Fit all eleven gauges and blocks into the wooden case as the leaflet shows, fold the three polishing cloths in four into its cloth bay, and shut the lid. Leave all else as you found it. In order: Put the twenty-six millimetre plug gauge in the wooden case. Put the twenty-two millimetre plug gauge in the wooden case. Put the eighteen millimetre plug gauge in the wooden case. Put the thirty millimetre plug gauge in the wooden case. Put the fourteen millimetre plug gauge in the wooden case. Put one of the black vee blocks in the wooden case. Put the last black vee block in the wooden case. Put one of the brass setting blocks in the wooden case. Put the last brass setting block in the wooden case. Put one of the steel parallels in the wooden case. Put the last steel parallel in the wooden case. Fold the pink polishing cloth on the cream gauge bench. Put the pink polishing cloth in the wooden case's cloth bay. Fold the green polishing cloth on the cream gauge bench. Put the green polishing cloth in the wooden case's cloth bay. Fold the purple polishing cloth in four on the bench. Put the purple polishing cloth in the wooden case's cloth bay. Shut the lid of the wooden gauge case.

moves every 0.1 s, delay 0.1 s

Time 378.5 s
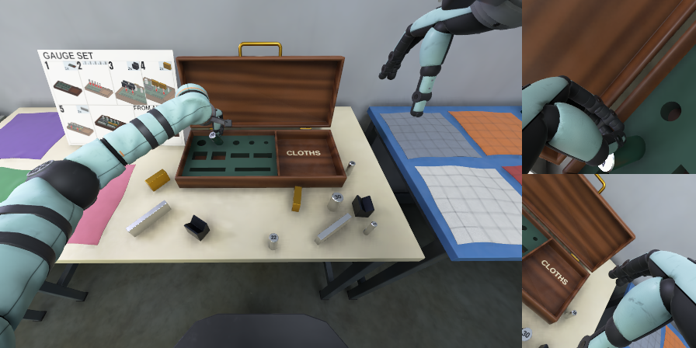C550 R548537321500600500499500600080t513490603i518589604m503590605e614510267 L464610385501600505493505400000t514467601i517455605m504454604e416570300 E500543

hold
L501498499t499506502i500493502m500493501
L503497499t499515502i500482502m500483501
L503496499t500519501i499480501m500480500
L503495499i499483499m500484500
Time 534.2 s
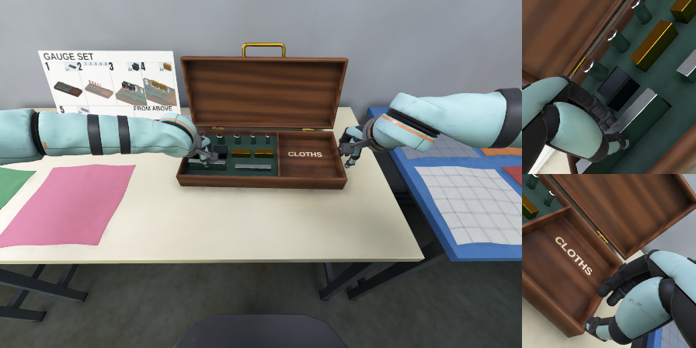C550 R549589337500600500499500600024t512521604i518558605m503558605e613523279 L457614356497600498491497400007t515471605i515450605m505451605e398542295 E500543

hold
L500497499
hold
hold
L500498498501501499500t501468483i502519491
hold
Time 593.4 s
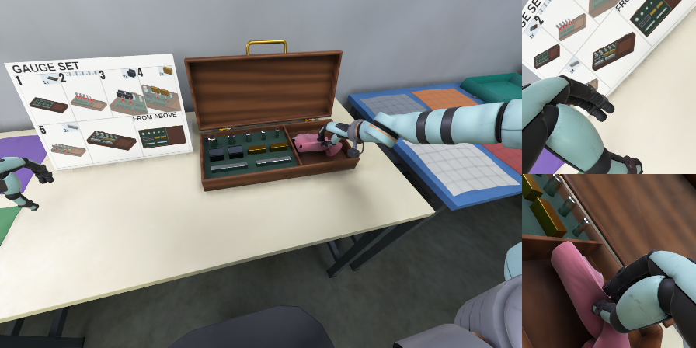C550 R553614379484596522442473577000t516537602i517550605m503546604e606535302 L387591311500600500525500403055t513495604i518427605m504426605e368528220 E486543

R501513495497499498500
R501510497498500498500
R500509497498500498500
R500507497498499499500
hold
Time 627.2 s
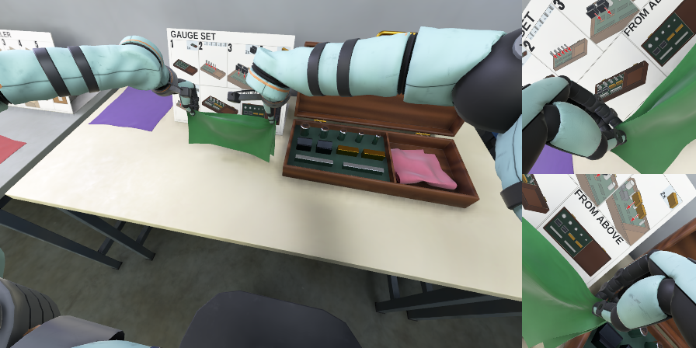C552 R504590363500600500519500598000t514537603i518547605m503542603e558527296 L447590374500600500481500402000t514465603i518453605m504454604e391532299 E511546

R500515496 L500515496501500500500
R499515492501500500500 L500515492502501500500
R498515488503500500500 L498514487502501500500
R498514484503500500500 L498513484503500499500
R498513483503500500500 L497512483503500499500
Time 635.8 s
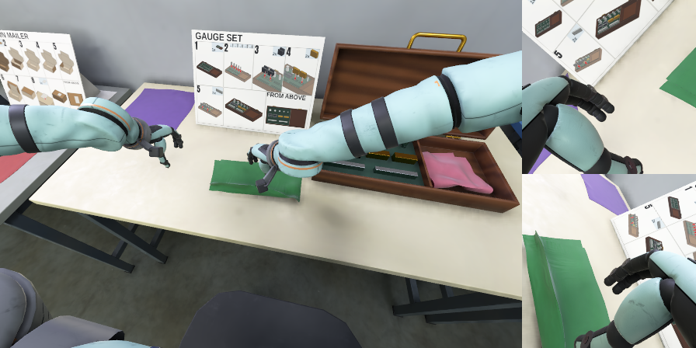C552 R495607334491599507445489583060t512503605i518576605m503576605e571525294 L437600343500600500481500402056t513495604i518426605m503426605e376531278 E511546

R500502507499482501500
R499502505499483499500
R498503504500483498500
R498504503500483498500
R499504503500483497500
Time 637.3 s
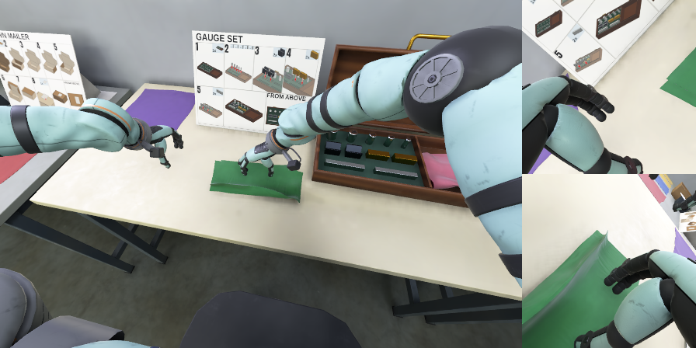C552 R493620341500600500401500514060t512503605i518576605m503576605e545526295 L437600343500600500481500402056t513495604i518426605m503426605e376531278 E511546

R501506500
R500503498
R500500498
hold
hold
R501502499
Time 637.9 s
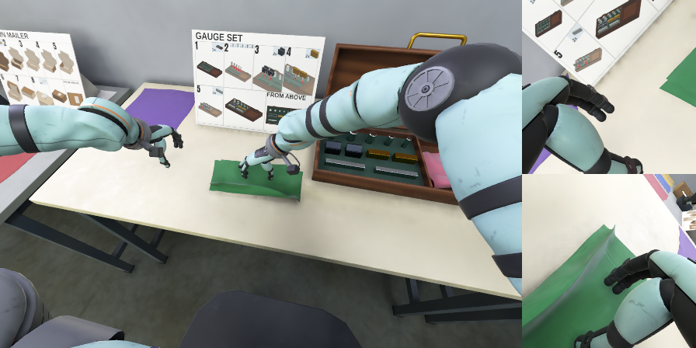C552 R493623341500600500401500514060t512503605i518576605m503576605e545530296 L437600343500600500481500402056t513495604i518426605m503426605e376531278 E511546

R501506498
R501505498
R501501499
R501501499
hold
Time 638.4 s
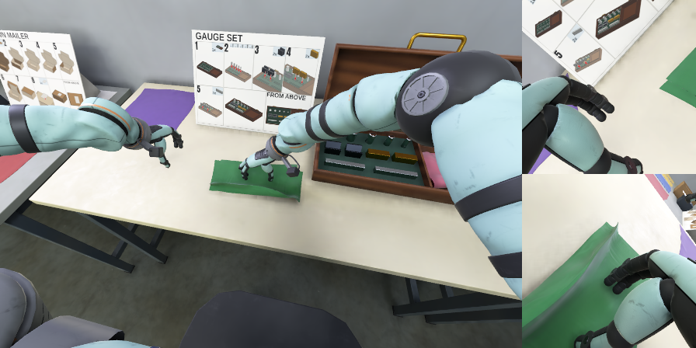C552 R493625342500600500401500514060t512503605i518576605m503576605e546531296 L437600343500600500481500402056t513495604i518426605m503426605e376531278 E511546

Rm501500501
Rt500504500i500496500m500496501
Rt501512500i500492500m500495500
R501501498500500500500t501525497i499483499m500491499
Rt502534493i499478497m500487498
Rt503532492i499479496m500486498
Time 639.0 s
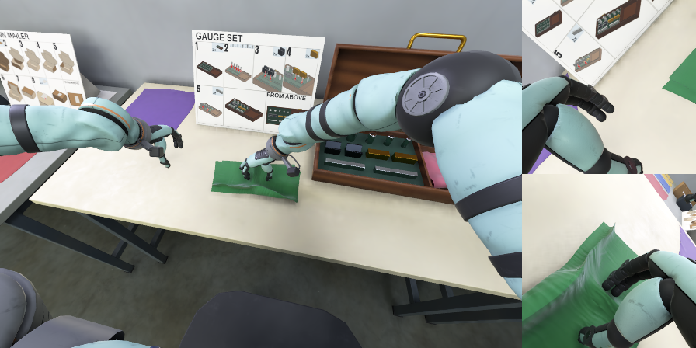C552 R493625342500600500401500514039t513516604i517565605m503570605e546531296 L437600343500600500481500402056t513495604i518426605m503426605e376531278 E511546

Rt502517495i500486497m500488499
Rt500501500i500495499m500492500
Rt499494503i500499501m500497501
Rt499488504i500506502m500503502
R501499499t499481504i501513502m500509502
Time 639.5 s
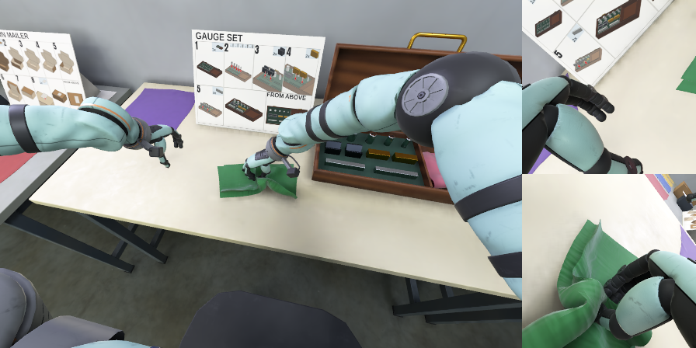C552 R493625341500600500401500514007t514533601i517551603m503556603e546532296 L437600343500600500481500402056t513495604i518426605m503426605e376531278 E511546

Rt499481503i501515502m500510502
Rt499484502i501514502m500510502
Rt499487501i501510501m500508501
Rt499490500i500508500
Rt500492500
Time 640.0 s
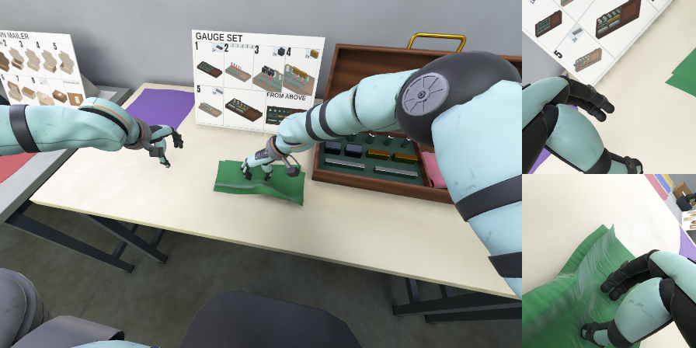C552 R493625342500600500401500514040t513513604i518566605m503566605e546532296 L437600343500600500481500402056t513495604i518426605m503426605e376531278 E511546

Ri500505500
Rt500496500
Rt500503500i500496500m500497500
Rt500505500
Ri500495500m500497500
Rt500501500i500499500m500500501
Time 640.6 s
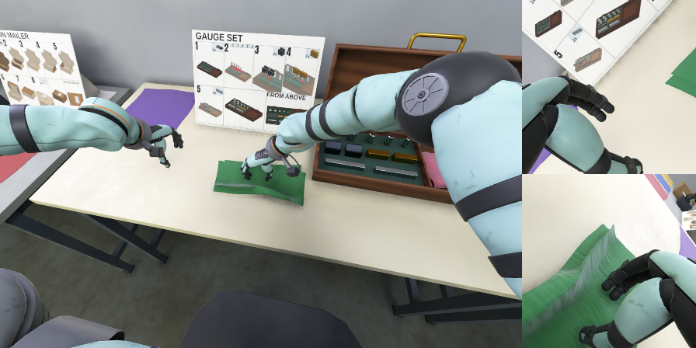C552 R493625342500600500401500514041t512512604i518567605m504565605e546532296 L437600343500600500481500402056t513495604i518426605m503426605e376531278 E511546

Rt501513498i500492499m500496499
Rt502524494i500485497m500493498
Rt503533490i499479495m500489497
Rt503527490i499482495m500489497
Rt501512496i500490498m500493499
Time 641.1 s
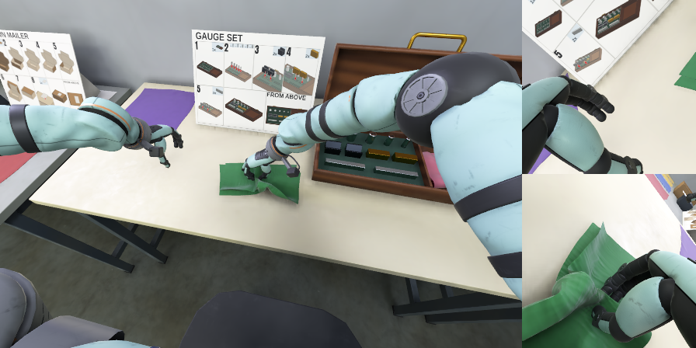C552 R493625341500600500401500514005t514536599i517551602m504556603e546532296 L437600343500600500481500402056t513495604i518426605m503426605e376531278 E511546

Rt500502501i500495500m500496501
Rt500499502i500496500
hold
Rt500499501m500498500
Rt500501500i500496499m500497500
Rt501507498i500492498m500496499
Rt501510496i500490497m500495499
Rt503518491i499485494m500492497
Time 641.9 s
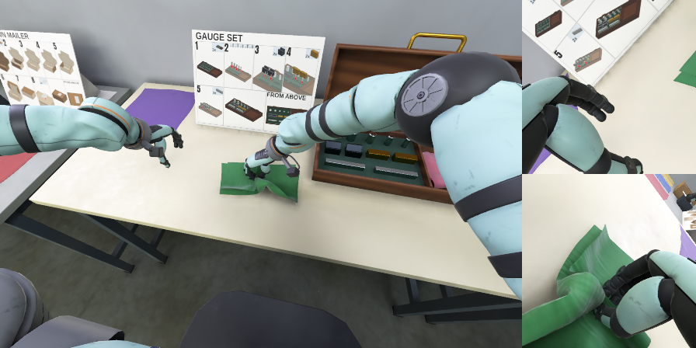C552 R493625342500600500401500514001t514536601i518549604m503550603e546532296 L437600343500600500481500402056t513495604i518426605m503426605e376531278 E511546

Rt503520490i499484493m500491497
Rt503521489i499483493
Rm501492497
Rt503522488i499482492m501491496
hold
Rt503523488m501491496
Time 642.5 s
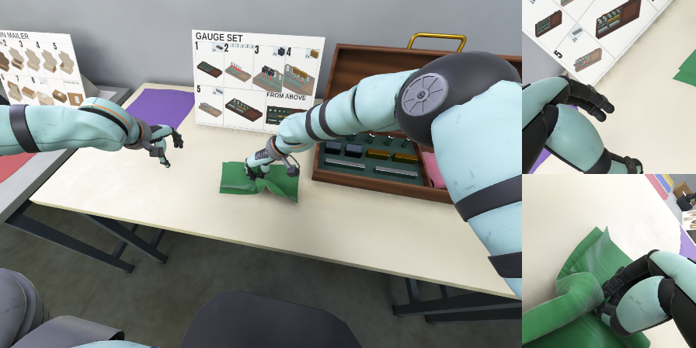C552 R493625342500600500401500514000t513536601i517548604m503548604e546532296 L437600343500600500481500402056t513495604i518426605m503426605e376531278 E511546

Ri502481492m501491496
hold
Rm500490496
Ri502481491
Rt504524487
Ri501480491
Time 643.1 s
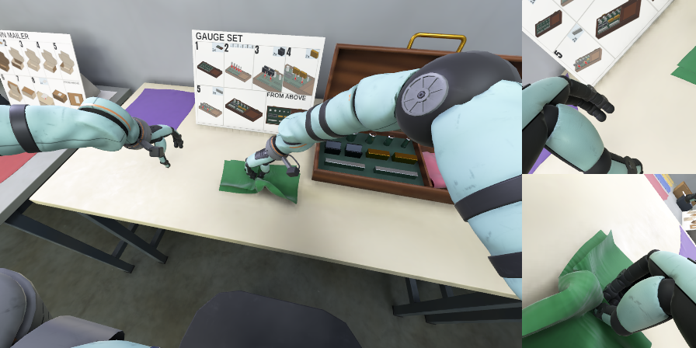C552 R493625342500600500401500514000t514536602i517548605m503547604e546532296 L437600343500600500481500402056t513495604i518426605m503426605e376531278 E511546

Rm501490495
hold
Rt502525486
R501499498
R501495498i498480490
R501489499
R501483499
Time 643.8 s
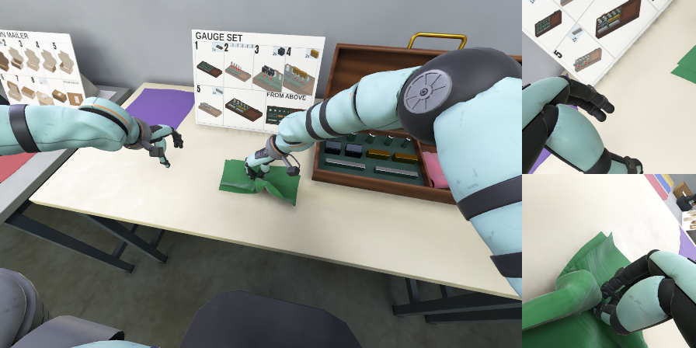C552 R493624341500600500401500514000t514536602i517548605m502546604e546531296 L437600343500600500481500402056t513495604i518426605m503426605e376531278 E511546

R501480498
R501478498
R501477498
R501477499
R501477499
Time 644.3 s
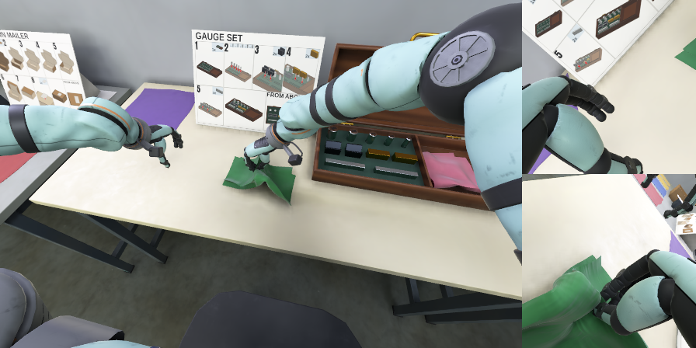C552 R493613341500600500401500514000t513536602i516548605m502546604e546522294 L437600343500600500481500402056t513495604i518426605m503426605e376531278 E511546

R501477499
R500478499
R501478498
R501477499
R501477499
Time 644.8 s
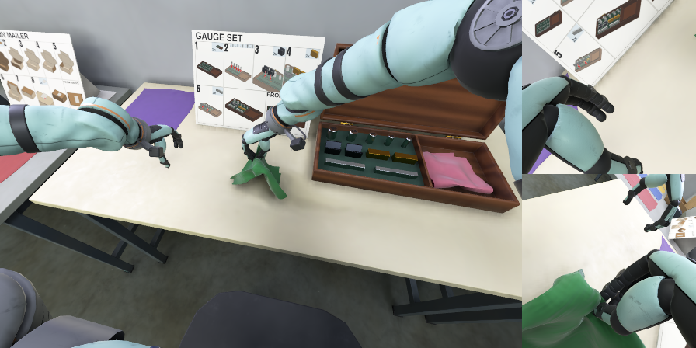C552 R493601341500600500401500514000t513536602i516548605m502546604e546514291 L437600343500600500481500402056t513495604i518426605m503426605e376531278 E511546

R501477498
R501477499
R501478499
R501478498
R500479498
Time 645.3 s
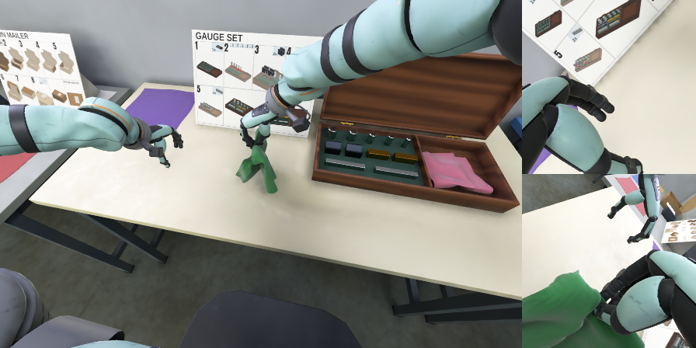C552 R493589341500600500401500514000t513536602i516548605m502546604e546507287 L437600343500600500481500402056t513495604i518426605m503426605e376531278 E511546

R500482499
R501486499
R502490499
R501494499
hold
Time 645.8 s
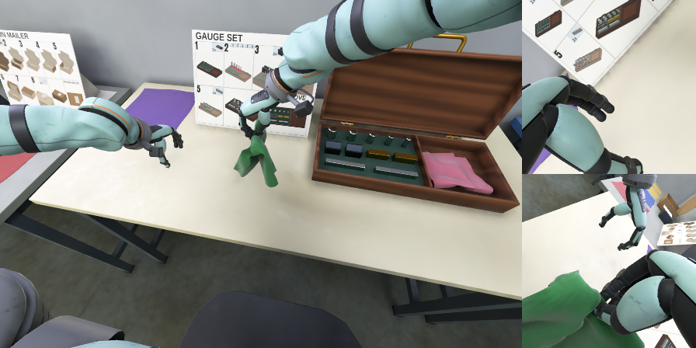C552 R493582341500600500401500514000t513536602i516548605m502546604e546502285 L437600343500600500481500402056t513495604i518426605m503426605e376531278 E511546

R501498498
hold
hold
hold
hold
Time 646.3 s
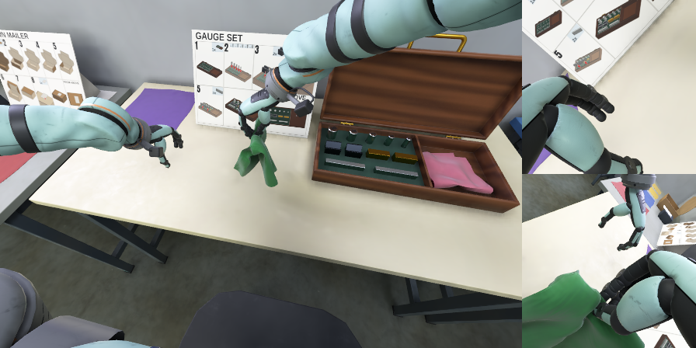C552 R493582341500600500401500514000t513536602i516548605m502546604e546502285 L437600343500600500481500402056t513495604i518426605m503426605e376531278 E511546

hold
hold
hold
hold
hold
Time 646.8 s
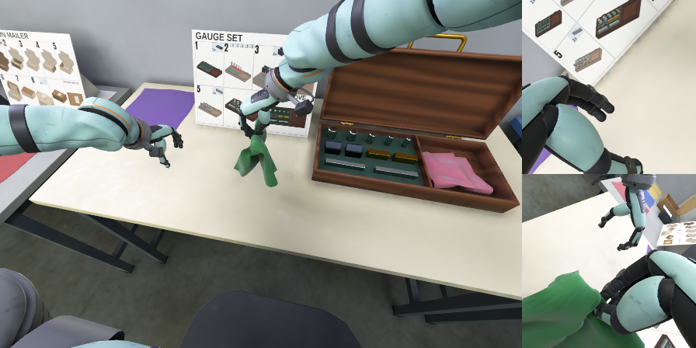C552 R493582341500600500401500514000t513536602i516548605m502546604e546502285 L437600343500600500481500402056t513495604i518426605m503426605e376531278 E511546

hold
R505498497500503500500
R509498494501506501500
R513497492501508501500
R516497491501510501500
R519496490501512502500
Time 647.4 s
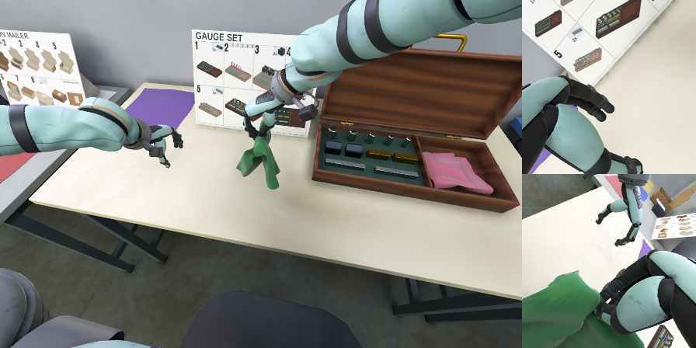C552 R496582340499600501402499522000t513536602i516548605m502546604e549498283 L437600343500600500481500402056t513495604i518426605m503426605e376531278 E511546

R520496489501513502500
R520497489501514502500
R521497489501514502500
R521496488501513501500
R521496488501513501500
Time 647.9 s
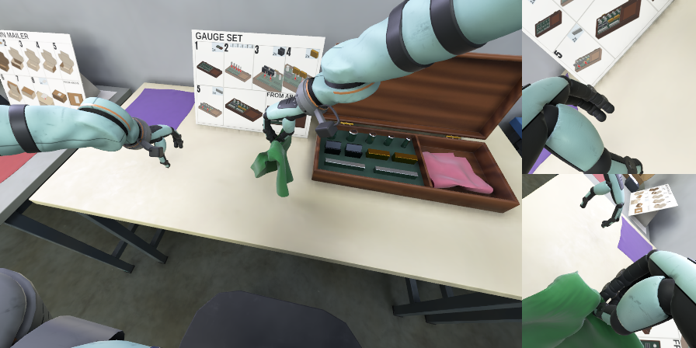C552 R506581335496600504411494545000t513536602i516548605m502546604e560491277 L437600343500600500481500402056t513495604i518426605m503426605e376531278 E511546

R520497488501514502500
R520497489501514502500
R521497489500513502500
R521497489501513501500
R521497488501513501500
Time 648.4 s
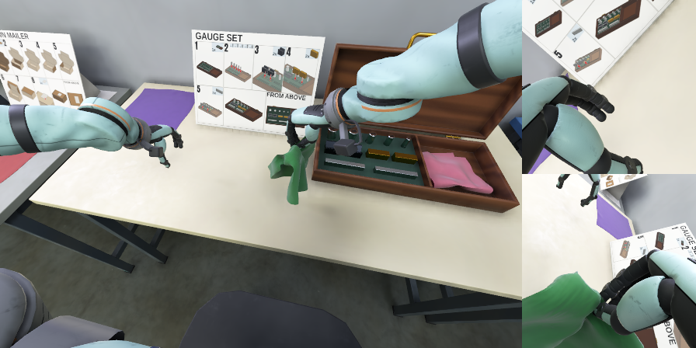C552 R517580330493600507426491566000t513536602i516548605m502546604e574489272 L437600343500600500481500402056t513495604i518426605m503426605e376531278 E511546

R521497488501514502500
R523499489500514501500e531509491
R525500489499513500500e529510491
R526501489498513500500e527510490
R527501489498514500500e527511489
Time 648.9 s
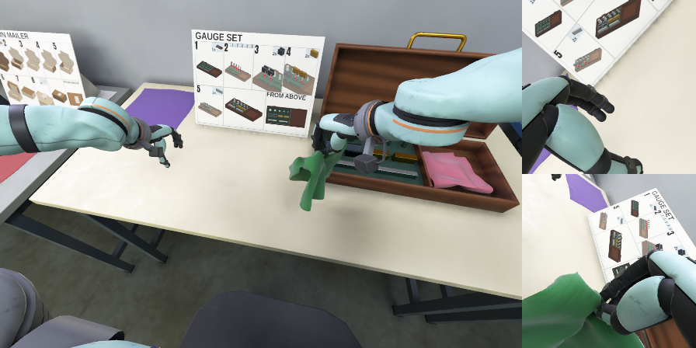C552 R529579324494599509446489583000t513536602i516548605m502546604e591492266 L437600343500600500481500402056t513495604i518426605m503426605e376531278 E511546

R528502488498514499500e527513488
R529502488498514499500e527515487
R529502489498514499500e524514486
R528502489498513499500
R528502489498513500500e518510484
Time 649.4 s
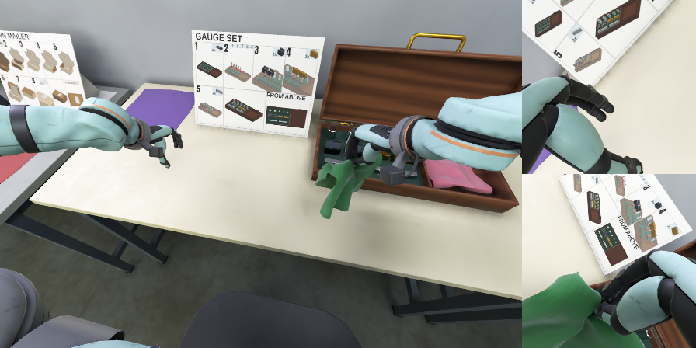C552 R545581319496600507469492595000t513536602i516548605m502546604e606499258 L437600343500600500481500402056t513495604i518426605m503426605e376531278 E511546

R528502489498514500500e518511484
R529502488498514499500e516510484
R528502488498514499500e516511483
R528502489498514499500
R528502489498513499500
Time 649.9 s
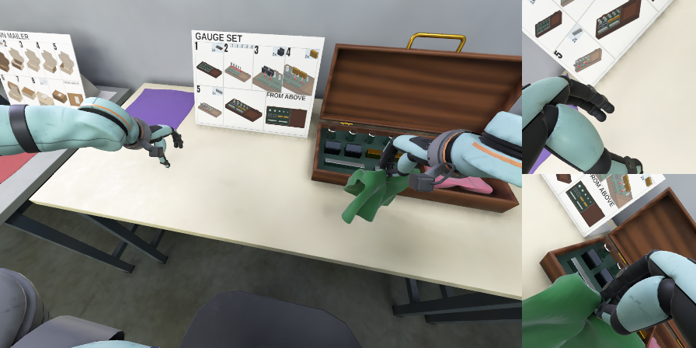C552 R560583313498600504495496600000t513536602i516548605m502546604e616505248 L437600343500600500481500402056t513495604i518426605m503426605e376531278 E511546

R528501489498513499500e512511483
R527502489498514499500e513513484
R524502490499512499500e509509486
R520501492499509499500
R514500494499507499500
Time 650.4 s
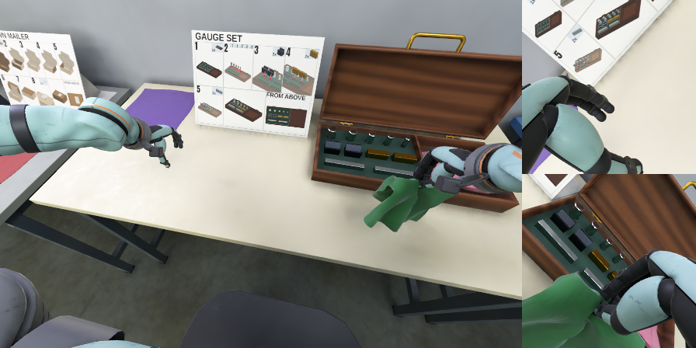C552 R575585307500600501519499598000t513536602i516548605m502546604e622511239 L437600343500600500481500402056t513495604i518426605m503426605e375531278 E511546

R509499496499505500500
R505499498
R502499499500501500500
hold
hold
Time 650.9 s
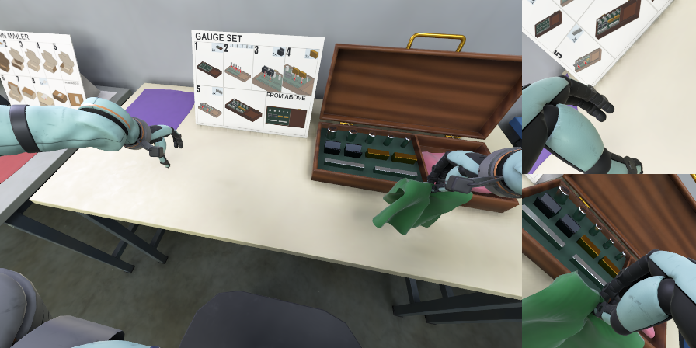C552 R580585306500600500527500596000t513536602i516548605m502546604e624512235 L437600343500600500481500402056t513495604i518426605m503426605e376531278 E511546

hold
hold
R499498499
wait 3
R500499499
B500494500
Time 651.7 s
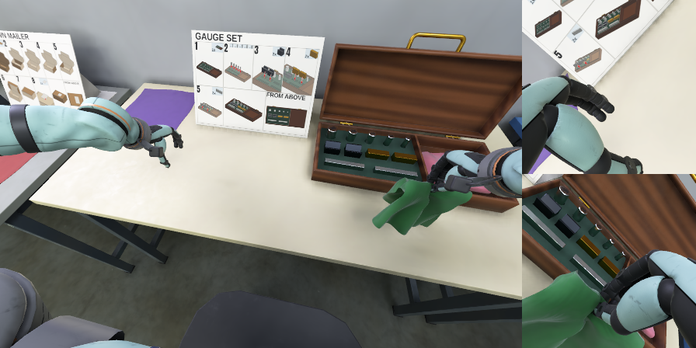C552 R579585306500600500527500596000t513536602i516548605m502546604e624512236 L437600343500600500481500402056t513495604i518426605m503426605e376531278 E511546

B500482500
B500467500
B500454501
B500446501
B500443500
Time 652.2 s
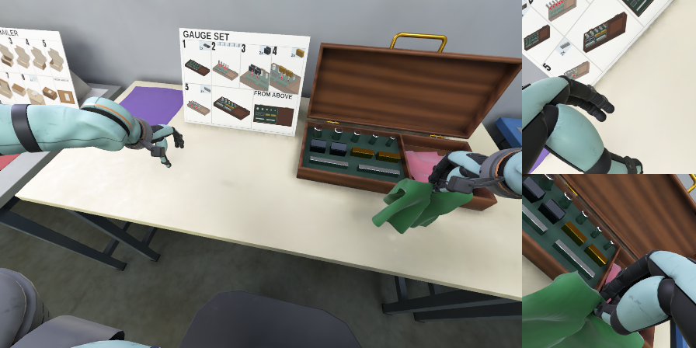C552 R581585306500600500527500596000t513536602i516548605m502546604e623513235 L438600343501600500481500402056t513495604i518426605m503426605e375531279 E512546

B500444500
R495497500 B500449500
B500460500
B500474500
B500488500
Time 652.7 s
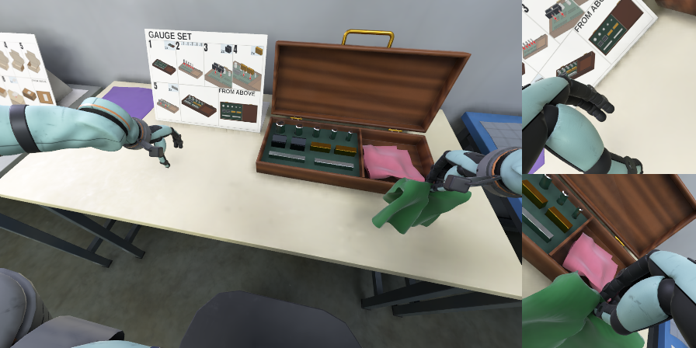C552 R578585306499600500527500596000t513536602i516548605m502546604e620512237 L436600343500600500481500402056t513495604i518426605m503426605e372531279 E511546

hold
hold
hold
hold
hold
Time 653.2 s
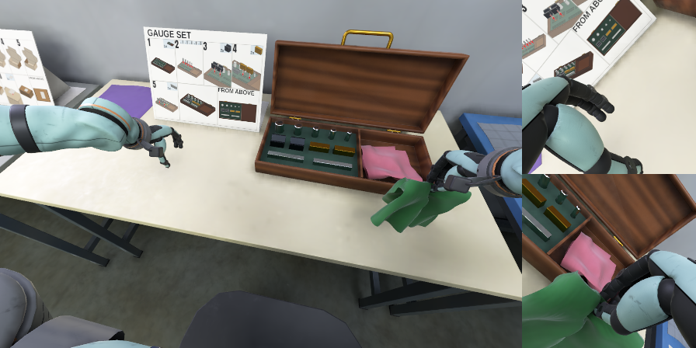C552 R580585306500600500527500596000t513536602i516548605m502546604e625512236 L437600343501600500481500402056t513495604i518426605m503426605e377531278 E512546

hold
hold
hold
hold
hold
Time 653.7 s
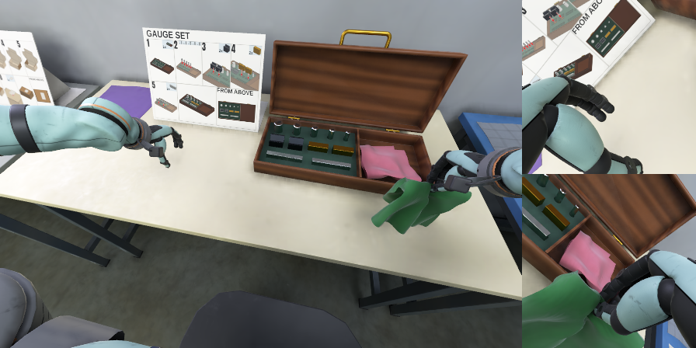C552 R579585306500600500527500596000t513536602i516548605m502546604e624512236 L437600343500600500481500402056t513495604i518426605m503426605e376531278 E511546

hold
hold
hold
hold
hold
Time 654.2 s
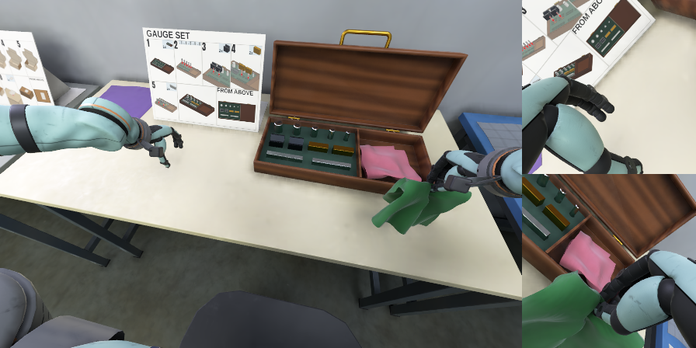C552 R579585306500600500527500596000t513536602i516548605m502546604e624512236 L437600343500600500481500402056t513495604i518426605m503426605e375531278 E511546

hold
R501502501
R501506502
R502509504
R502511506
R502513508
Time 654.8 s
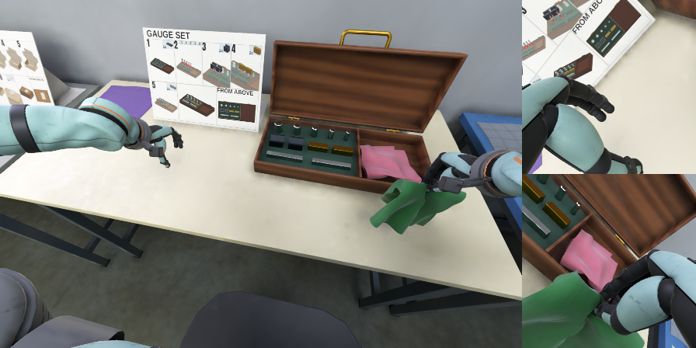C552 R580589308500600500527500596000t513536602i516548605m502546604e623513238 L437600343500600500481500402056t513495604i518426605m503426605e376531278 E511546

R503512511
R503509513
R503506514500500500500
R504503516499500500500
R504500518
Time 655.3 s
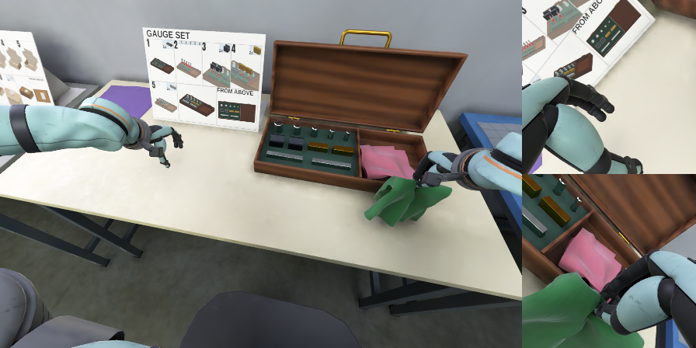C552 R581595315500600499527501596000t513536602i516548605m502546604e622514246 L437600343500600500481500402056t513495604i518426605m503426605e375531278 E511546

R504500518
R504501518499500500500
R504501518
R504500519
R504501518499500501500
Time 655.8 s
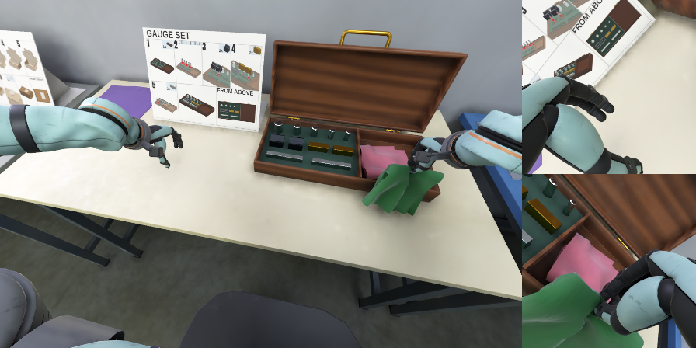C552 R584596326500600497527503596000t513536602i516548605m502546604e619514253 L437600343500600500481500402056t513495604i518426605m503426605e375531278 E511546

R504502518e491500516
R504502518499500500500
R504502518499500500500
R504503518499500501500
R504504517498500501500
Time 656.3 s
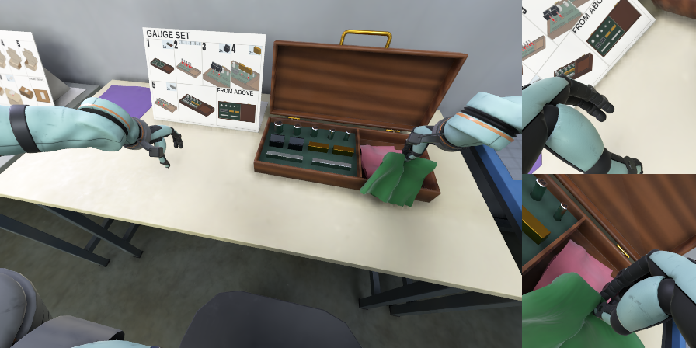C552 R586598336498600494527506596000t513536602i516548605m502546604e615515260 L437600343500600500481500402056t513495604i518426605m503426605e376531278 E511546

R505504517
R504504517499500500500
R504506517
R504506517499500500500
R504507516
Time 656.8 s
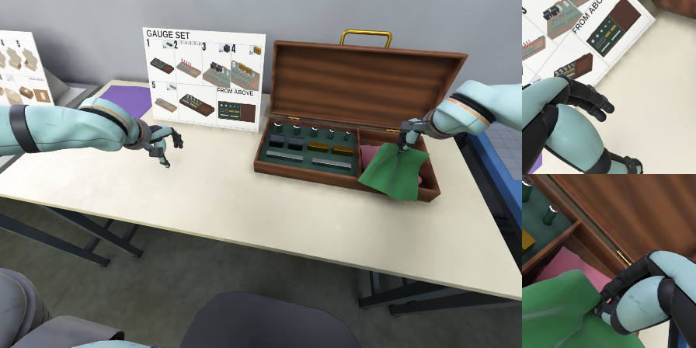C552 R588601346498600491527510596000t513536602i516548605m502546604e611518268 L437600343500600500481500402056t513495604i518426605m503426605e375531278 E511546

R504507516499500501500
R504508516
R503508516499500500500
R503509515
R503510514
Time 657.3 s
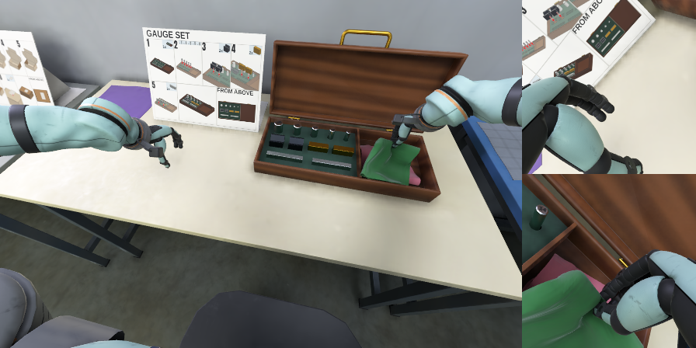C552 R590606356497599488527513596000t513537602i516548605m502546604e607524275 L437600343500600500481500402056t513495604i518426605m503426605e375531278 E511546

R503508512500500500500
R503507509
R502505506
R501503504500500500500
hold
